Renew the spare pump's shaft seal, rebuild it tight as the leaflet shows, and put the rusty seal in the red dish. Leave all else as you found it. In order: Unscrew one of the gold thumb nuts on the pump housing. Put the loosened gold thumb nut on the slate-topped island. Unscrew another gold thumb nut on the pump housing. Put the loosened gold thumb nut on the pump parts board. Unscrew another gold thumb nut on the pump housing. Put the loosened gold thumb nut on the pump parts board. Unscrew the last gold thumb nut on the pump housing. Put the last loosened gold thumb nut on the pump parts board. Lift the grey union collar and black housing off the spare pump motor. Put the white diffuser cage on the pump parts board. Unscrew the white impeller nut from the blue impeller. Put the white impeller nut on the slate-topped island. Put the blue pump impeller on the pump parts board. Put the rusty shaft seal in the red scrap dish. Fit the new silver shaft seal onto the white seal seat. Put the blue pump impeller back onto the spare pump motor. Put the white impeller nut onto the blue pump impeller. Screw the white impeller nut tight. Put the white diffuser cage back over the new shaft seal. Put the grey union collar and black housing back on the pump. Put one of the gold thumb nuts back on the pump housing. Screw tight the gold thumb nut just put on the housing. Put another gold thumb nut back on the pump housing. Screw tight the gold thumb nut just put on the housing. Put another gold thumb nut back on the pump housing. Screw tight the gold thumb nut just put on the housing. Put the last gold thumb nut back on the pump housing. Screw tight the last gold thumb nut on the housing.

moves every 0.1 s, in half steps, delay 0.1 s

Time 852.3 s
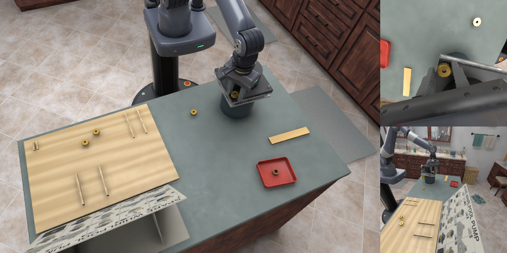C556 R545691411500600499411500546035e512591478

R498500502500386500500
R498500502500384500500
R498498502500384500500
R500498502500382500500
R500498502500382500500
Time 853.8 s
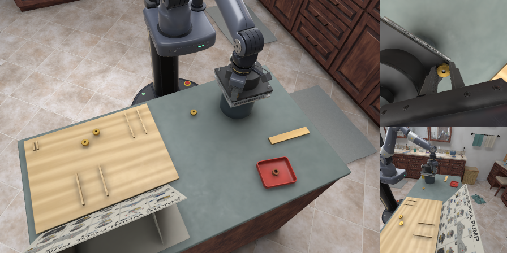C556 R545691411500600500449500414025e512591478

R498502502500610500500
R498502502500608500500
R498502502500608500500
R500502502500608500500
R500502502500608500500
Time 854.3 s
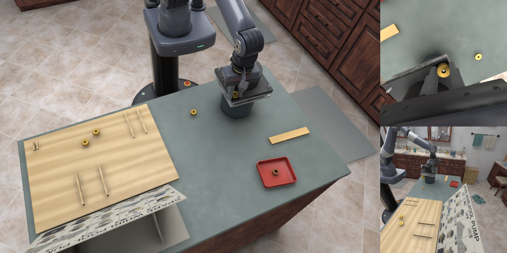C556 R545691411500600500401500487025e512591478

R500502502500610500500
R500502502500608500500
R500502502500608500500
R498502500498608500500
R498502502498602500500
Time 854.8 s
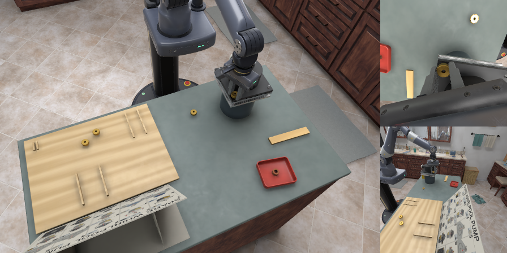C556 R545691411500600500444500583023e512591477

R498502502500564500500
R500502502500526500500
hold
hold
R498502502500532500500
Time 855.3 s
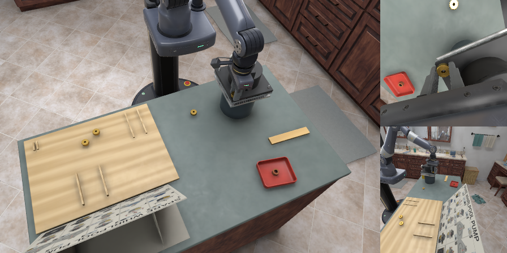C556 R545691411500600500478500598023e512591478

R498502502500562500500
R498502502500572500500
R500502502500570500500
R500502502500546500500
hold
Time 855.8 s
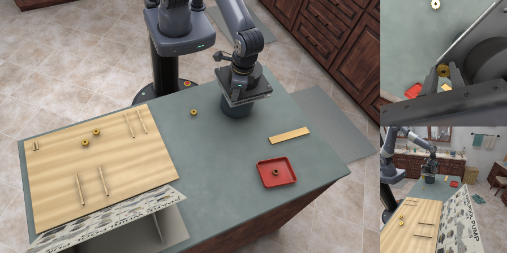C556 R545691411500600500527500596025e512591477

R498500502
hold
hold
hold
R498500502500502500517
hold
